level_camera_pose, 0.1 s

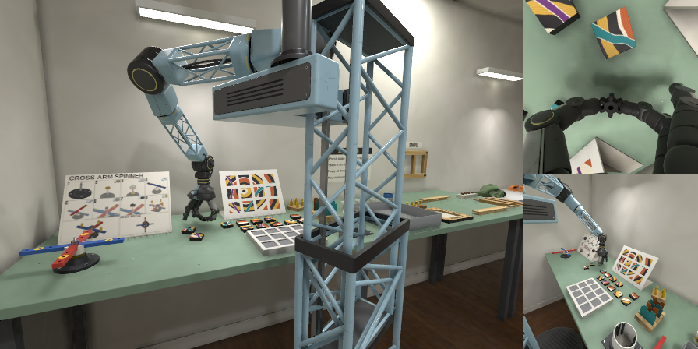R -281 363 1129, 0 100 0, -86 -1 51, 30, tips 0 -28 158, 30 104 172, 0 25 159, -30 103 172. Base. Camera 392, 0 12 99, 100 0 0
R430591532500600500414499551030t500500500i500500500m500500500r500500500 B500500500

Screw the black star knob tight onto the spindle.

R432583519500600500406499535015t500509496i500493503m500487495r500492504
